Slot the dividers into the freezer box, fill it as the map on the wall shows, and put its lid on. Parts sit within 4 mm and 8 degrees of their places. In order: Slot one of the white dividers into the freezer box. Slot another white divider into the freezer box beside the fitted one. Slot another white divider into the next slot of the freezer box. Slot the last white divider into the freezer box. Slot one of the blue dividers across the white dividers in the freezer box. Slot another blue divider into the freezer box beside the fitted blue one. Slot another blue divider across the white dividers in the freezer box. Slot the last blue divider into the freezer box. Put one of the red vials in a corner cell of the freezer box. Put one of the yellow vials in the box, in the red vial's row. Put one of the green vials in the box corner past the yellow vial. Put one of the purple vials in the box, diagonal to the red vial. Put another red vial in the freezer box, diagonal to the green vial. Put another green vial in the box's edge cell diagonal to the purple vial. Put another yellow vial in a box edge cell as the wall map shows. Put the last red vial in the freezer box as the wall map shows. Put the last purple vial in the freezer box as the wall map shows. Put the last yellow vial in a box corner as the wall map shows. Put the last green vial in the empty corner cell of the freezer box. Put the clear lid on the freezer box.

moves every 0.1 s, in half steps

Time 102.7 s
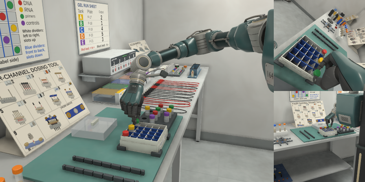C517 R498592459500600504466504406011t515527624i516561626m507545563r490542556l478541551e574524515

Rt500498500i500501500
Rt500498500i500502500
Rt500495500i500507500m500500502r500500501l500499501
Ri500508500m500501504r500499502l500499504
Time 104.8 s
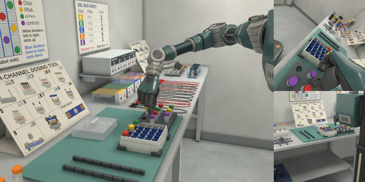C517 R515587474500600500466500406024t515520624i515574626m506543574r490540566l479539559e594516520

R502518497i500494500
R501524498t500504500i500494500
R501526498t500504500i500494500
R501520498t500504500i500494500
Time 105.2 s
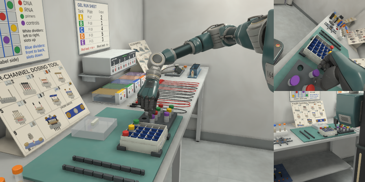C517 R514592474500600500466500406015t515525624i515566626m506543574r490540566l479539559e593517520

R502514497t500504500i500493500
Rt500504500i501493500
Rt500504500i501493500
Rt500502500i500496499
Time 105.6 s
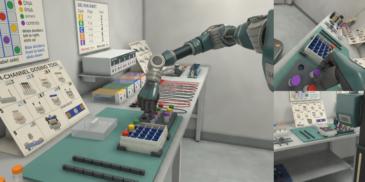C517 R515593474500600500466500406010t515527625i516561627m506543574r490540566l479539559e593518520

Rt500506498i500493497m500500499r500500499l500500499
Rt501511497i502489496m500500497r500500497l501500497
Rt501513496i502489496
Rt501513497i502488497m500500497r500500497
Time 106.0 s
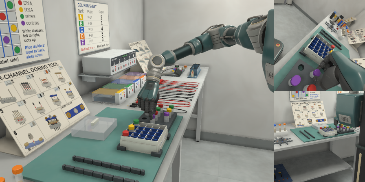C517 R515594474500600500466500406009t515528624i516560626m507544572r490540563l479539557e593518520

Rm500500497r500500497l501500497
R501494498i502488496m500500497
R501474498m500500497r500500497
R501448498m500500497r500501497l500500498
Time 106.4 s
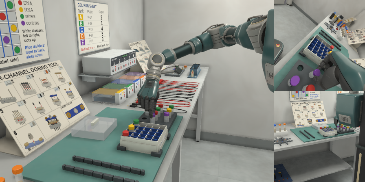C517 R515590474500600500466500406008t515528624i516560626m507544568r490540560l479539554e593517520

R499418492501500498500
R493404480m500500497r500501498l500501498
R477424446
R461456414m500501497r500501498e440508493
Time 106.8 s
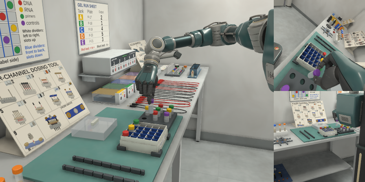C517 R512574467501600501466501406008t515528624i516560626m507544564r490541558l479540552e593516520

R448482395501500498500e412514485
R446494391r499501499l500501499e407516479
R452508396e409518473
R459516408500500500500e420518471
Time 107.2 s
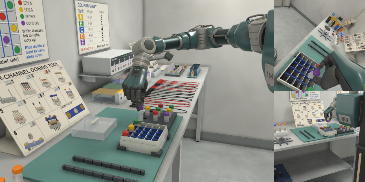C517 R502574448502600502466502406009t515528624i516560626m507545563r490542556l479541551e574519516

R470526433t502512497r500502499l500501500
R482530460
R493522482
hold
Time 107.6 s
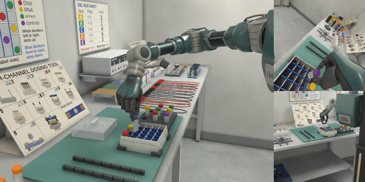C517 R497579439502600502466502406009t516528624i516560626m507545563r490543556l478542551e565522512

hold
hold
R504508498
R504516498
R503520500502502501500
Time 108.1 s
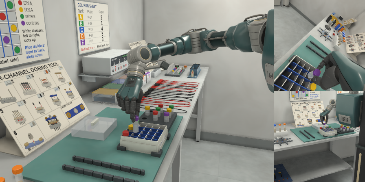C517 R497581439502600502466502406009t516528624i516560626m507545563r490543556l478542551e565523512

R501518498
R501520498
R501524498
R501530498
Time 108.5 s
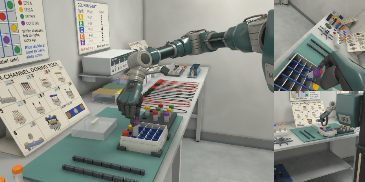C517 R497585439501600502465502406009t516528624i516560626m507545563r490543556l478542551e565524511

R502532497
R502528497
R502522497
R501512498
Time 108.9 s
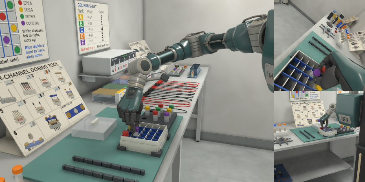C517 R497591439501600502465502406009t516528624i516560626m507545563r490543556l478542551e565526511

hold
hold
hold
R504500498t501506498i501494498
R504502498t499500500i500499500
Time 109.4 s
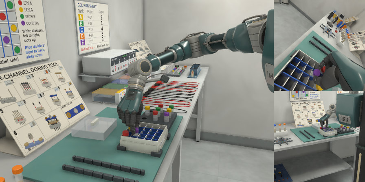C517 R497592439501600502465502406009t516528624i516560626m507545563r490543556l478542551e565527511

Rt500499500i500501500
R501500498t500499500i500502500
Rt501498500i500502500
Rt500497500i499503500
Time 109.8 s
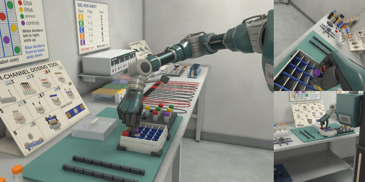C517 R497592439501600502465502406013t516526624i516562626m507545563r490543556l478542551e565527511

Rt500494500i499509500m500499504r500498504l501498502
Rt499496500i499508499r500499503l501498503
Rt499499500m500499508r500498507l501498506
R501494498r500499504
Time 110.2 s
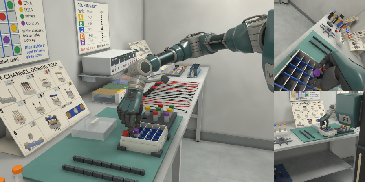C517 R497592439501600502465502406020t515521624i515570625m507543568r490542560l479540554e565527511

R503474500t500497500i500505500m500500506r500500504l500499503
R505452506r500500502l500500502
R521446535r500500502l500500502
R538456570499500502500
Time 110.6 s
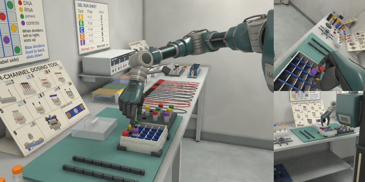C517 R498585442501600502466502406025t515519624i515575625m507543573r490541564l479539558e568524513

R549476598m500500501r500500502
R554490606r500499501
R552498608498498499500r500499501
R554500606
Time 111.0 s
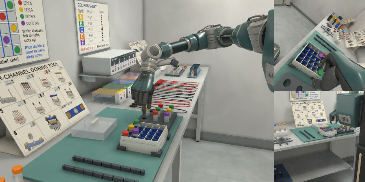C517 R510582466500600500466501406026t515518624i515575625m507543574r490540566l479539559e587519519

R551506602
R546512593
R534522569
R522528541500500500500
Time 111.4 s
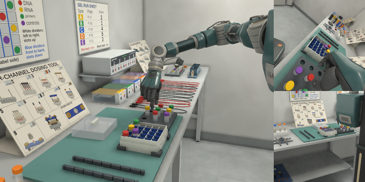C517 R518585483501600500466500406026t515518624i515575625m507543574r490540566l479539559e599514521

R511520515
hold
R501500498
hold
Rt500503500i500498500
